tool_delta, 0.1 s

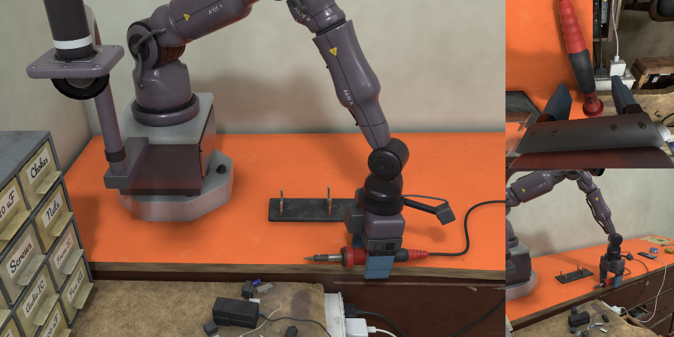R 169 545 615, -7 100 -1, 8 0 -100, 66. Camera 1363, -2 52 86, 100 4 0

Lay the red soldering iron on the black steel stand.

R500500503500500500500
